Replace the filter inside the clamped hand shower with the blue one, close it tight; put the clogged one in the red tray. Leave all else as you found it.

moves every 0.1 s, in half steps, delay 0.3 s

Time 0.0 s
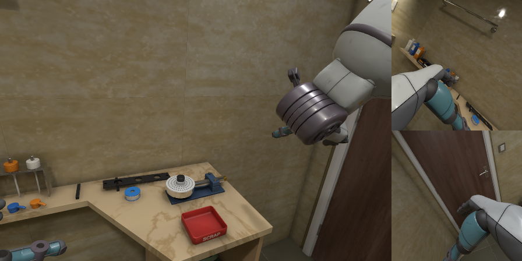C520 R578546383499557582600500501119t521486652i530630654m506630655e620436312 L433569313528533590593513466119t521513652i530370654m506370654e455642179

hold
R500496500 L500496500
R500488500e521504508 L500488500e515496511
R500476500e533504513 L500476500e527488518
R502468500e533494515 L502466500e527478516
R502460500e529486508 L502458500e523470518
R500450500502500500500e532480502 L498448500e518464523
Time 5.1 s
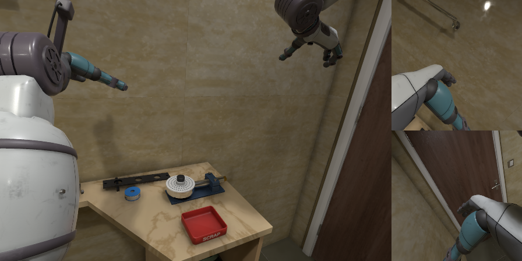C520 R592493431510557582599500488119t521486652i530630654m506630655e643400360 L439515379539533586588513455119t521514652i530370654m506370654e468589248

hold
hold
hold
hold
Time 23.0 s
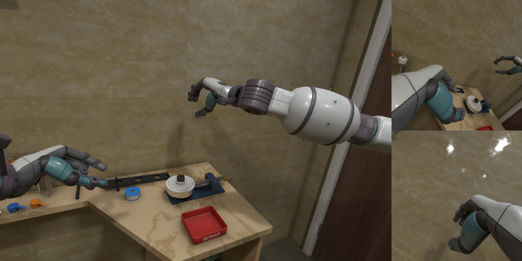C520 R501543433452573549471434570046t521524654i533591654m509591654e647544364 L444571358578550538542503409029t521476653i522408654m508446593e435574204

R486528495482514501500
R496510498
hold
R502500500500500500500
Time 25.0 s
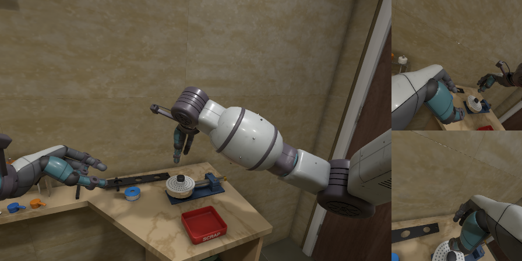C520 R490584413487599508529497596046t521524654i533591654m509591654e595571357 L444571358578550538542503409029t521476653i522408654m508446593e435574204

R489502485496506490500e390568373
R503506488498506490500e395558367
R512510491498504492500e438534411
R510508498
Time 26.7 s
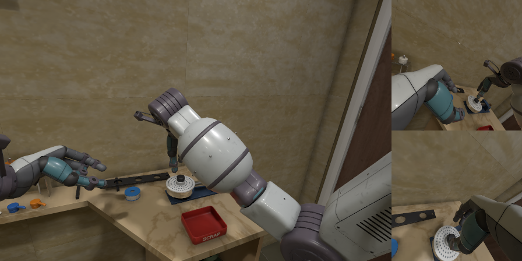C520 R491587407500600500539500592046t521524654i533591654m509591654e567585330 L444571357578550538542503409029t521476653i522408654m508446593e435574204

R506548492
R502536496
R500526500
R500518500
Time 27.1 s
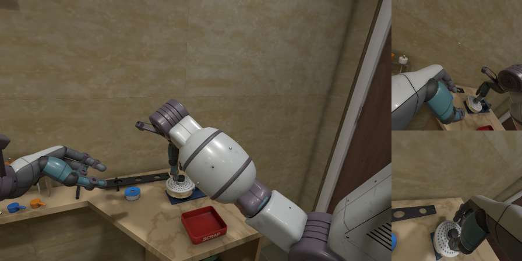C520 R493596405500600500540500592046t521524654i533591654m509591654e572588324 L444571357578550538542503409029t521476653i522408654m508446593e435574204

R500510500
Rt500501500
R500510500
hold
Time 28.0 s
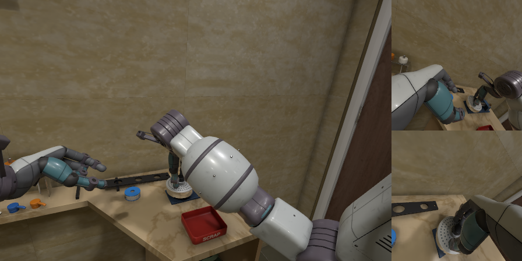C520 R493600404499600500540500592045t521525653i533591654m509590654e572589322 L444571357578550538542503409029t521476653i522408654m508446593e435574204

R500484500t501506498i500497499m500497499
R500494500t502523492i499489496m499489495
Rt505539483i497482493m499483491e502498506
Rt505543481i497479493m499480491
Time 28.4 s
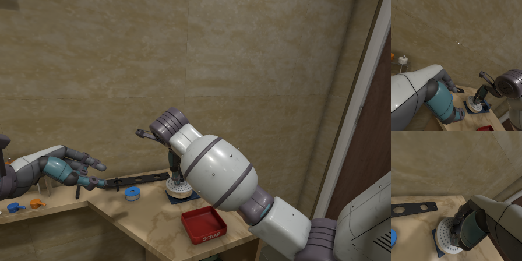C520 R492598404500600500540500592023t521536653i534580655m509580655e572589323 L443571358578550538542503409029t521476653i522408654m508446593e435574204

Rt506542481m499480491
Ri497479492
Rt506542480
R500500500500494500500
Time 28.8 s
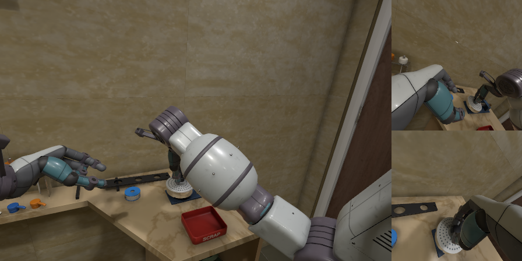C520 R492598404500600500540499592017t521540652i533577653m508577653e572588323 L443571357578550538542503409029t521476653i522408654m508446593e435574204

R500498500500488500500
R500498500500478500500
R500500502500464500500
R502500500498448500500e569496523
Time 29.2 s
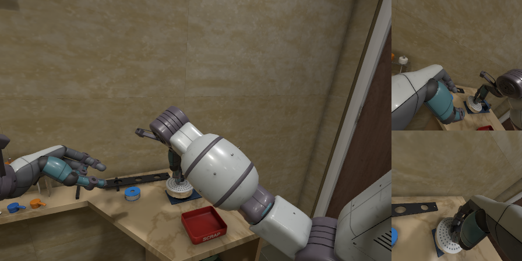C520 R492597404500600501536499593016t522540652i534577654m507576653e573589324 L443571357578550538542503409029t521476653i522408654m508446593e435574204

R502500502498430500500
R502500502498410502500
R502500502498396502500e627468558
R502500502498390502500
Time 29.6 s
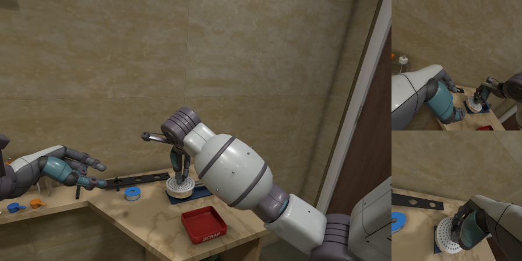C520 R492597403501600500507499600016t522540652i534577654m507576653e582588326 L443571357578550538542504409029t521476653i522408654m508446593e435574204

R502500502498390502500
R502500502498404504500
R502500502496424504500
R502500502496456502500t504541480
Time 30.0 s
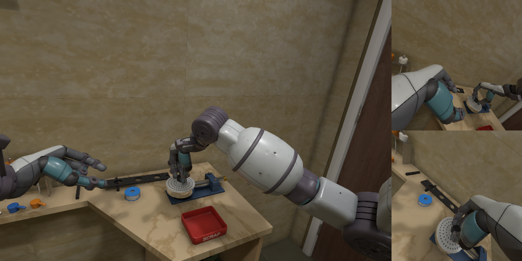C520 R493597404501600501429500570016t522540652i534577654m507576653e611578343 L444571357578550538542504409029t521476653i522408654m508446593e435574204

R500500502498484502500
hold
hold
R500500500498476500500t503539483i496480493m500482492
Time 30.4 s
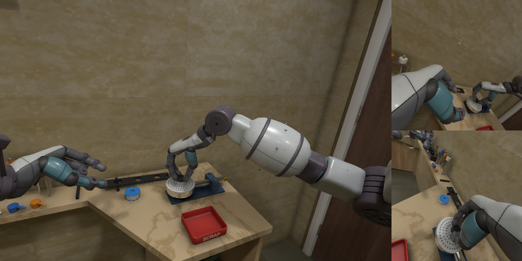C520 R493597404500600501408499540016t523540652i534577654m507576653e619571351 L444571357578550538542503409029t521476653i522408654m508446593e435574204

R498498502500450498500t501533487i497483494m501485494
R498500502500426498500t501528489i497485495m501487494
R500500502498410500500t500526490i498487495m501489495e481454563
R500500502498402500500t500525491i498488496m500489495
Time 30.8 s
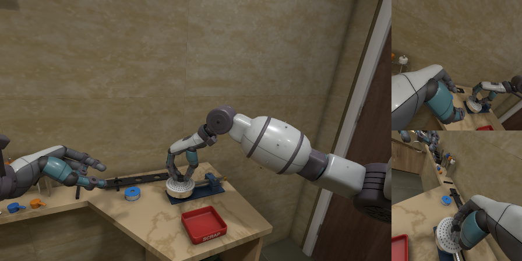C520 R493597404499600500404499529016t522540652i534577654m507576653e619570353 L444571357578550538542503409029t521476653i522408654m508446593e435574204

R500500502498398500500t500523492i498488496m500489496
R498498502498398498500t501522493i498489497m499490496
R498498502498398498500t501521493
R498498502498400498500t501521493i498490497
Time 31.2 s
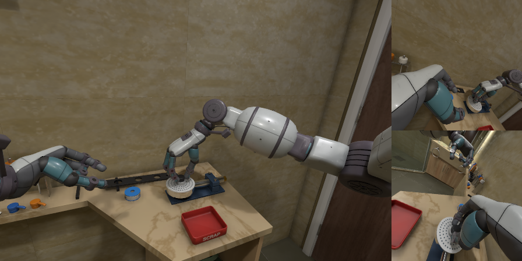C520 R493597404499600501411500455017t521540652i534577654m509578654e613558369 L444571357578550538542503409029t521476653i522408654m508446593e435574204

R498500500498400498500t501520493
R498498500500398496500
R498498500502398496500
R498498500500404496500
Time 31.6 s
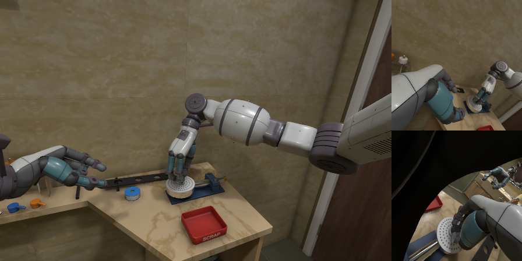C520 R493597404498600500464499407017t521539652i534577654m508577654e595550379 L444571357578550538542503409029t521476653i522408654m508446593e435574204

R496498498500410496500e438442535
R496498498502410498500e452412550
R498498500502406498500t500519494m500492497e458400550
R498498500500412498500e462410540
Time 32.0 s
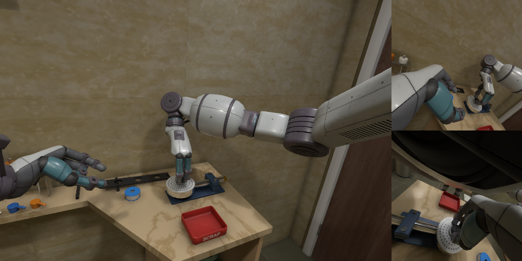C520 R492597404499600499534499406017t521539652i534577654m508577654e579541386 L443571357578550538542503409029t521476653i522408654m508446593e435574204

R498498498500424498500e468418534
R500498500500448498500e479438523
R500498500
R500498500500494500500
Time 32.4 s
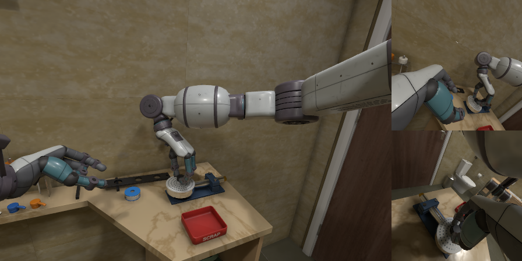C520 R492597404500600499580500439017t521539652i534577654m508577654e573526393 L444571357578550538542503409029t521476653i522408654m508446593e435574204

Rt501519494
Ri498491497
R500500500502502500500t500509498i499496499m500496499
R500500500502504500500t500499500i501500500m500499500e498488504
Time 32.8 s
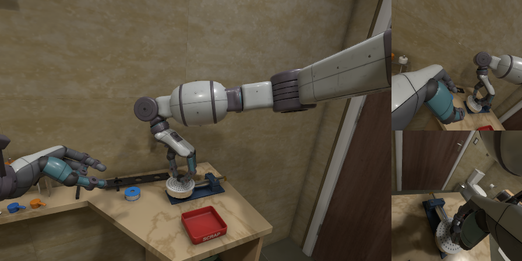C520 R492597404500600499589499454017t521539652i534577654m508577654e570518396 L444571357578550538542503409029t521476653i522408654m508446593e435574204

R500500500500504500500i500501500m500501500e496480506
R498500500500504500500e496482506
R498500500500516500500t500500499i499501500m500501500e498478508
R500502500500532500500t500499500i500501500m500501500e503470512
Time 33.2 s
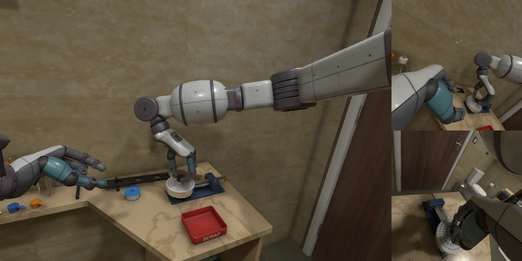C520 R492597404501600500588500452020t521537653i535578654m508578654e570517396 L444571357578550538542503409029t521476653i522408654m508446593e435574204

R500500502500560502500t500496500i500504500m500505500e515468511
R502500502498590502500i500504499e540490508
R502498504498606502500
R506502502498612502500i500501500m500500499
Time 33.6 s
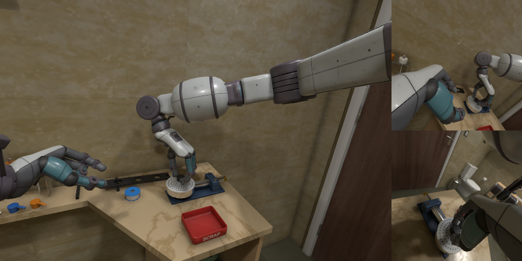C520 R492597404501600501578500437023t521536652i534580654m508580654e570512398 L443571357578550538542503409029t521476653i522408654m508446593e435574204

R506500502500612502500m501500500
R504496502500612502500t501499500
R504500500498612504500t501499501i499501501e622512488
R504500500498612504500
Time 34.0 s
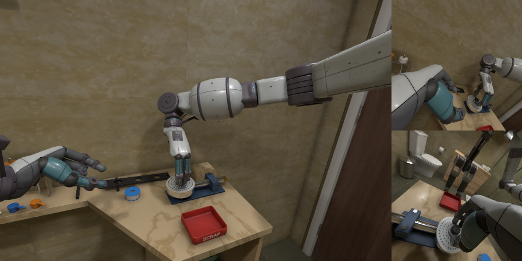C520 R492597404501600501511500401030t521533652i534583654m508583654e582513399 L443571357578550538542503409029t521476653i522408654m508446593e435574204

R504498500500604504500
R502498500500590504500e593486483
R502500498500580504500
R502498498500572504500
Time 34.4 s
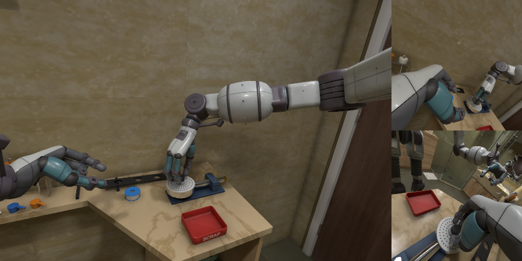C520 R492597404502600500435501424031t521532653i534584655m509584654e606515397 L444571357578550538542503409029t521476653i522408654m508446593e435574204

R502500496502562504500
R500498498502556504500e532476496
R500500498502554502500
R500498498502556502500
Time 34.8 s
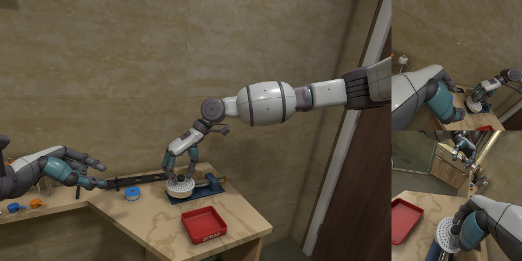C520 R493597404501600499404501472031t521532653i533584655m509584654e621512394 L444571357578550538542503409029t521476653i522408654m508446593e435574204

R502502496500556502500
R500500498500556502500
R500500498502558500500
R500502498502566500500e495540488
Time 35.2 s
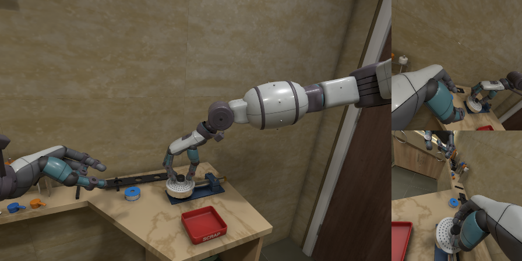C520 R493597404500600499402500519031t521532653i533584655m509584654e628511392 L444571357578550538542503409029t521476653i522408654m508446593e435574204

R498500500502576500500
R496498500504584500500
R498500500504596498500e441566491
R498502498502606498500
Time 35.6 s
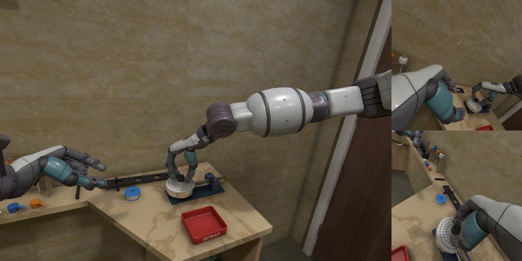C520 R493597404500600499418500557031t521532653i533584655m509584654e628516390 L444571357578550538542503409029t521476653i522408654m508446593e435574204

R496500498502612498500e397574489
R498500498504608496500
R498500498504594496500e397558483
R500504498502574494500
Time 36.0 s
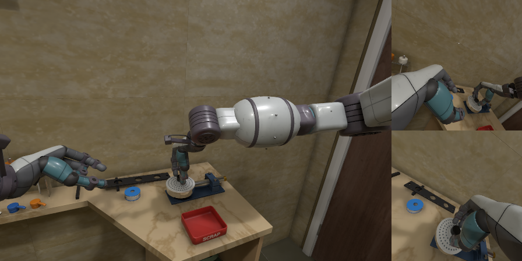C520 R492597403498600499477501597031t521532653i533584655m509584654e618530388 L444571357578550538542503409029t521476653i522408654m508446593e435574204

R500500498500542494500
R502502498500514496500
hold
hold
